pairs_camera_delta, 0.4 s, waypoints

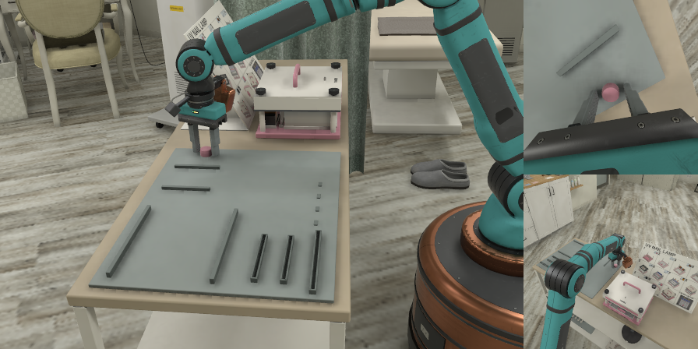R -138 -64 1339, 5 87 48, -87 -20 45, 46. Camera 610, -5 -87 -48

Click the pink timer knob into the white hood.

position x=+0 y=+1 z=+1 grip=-40
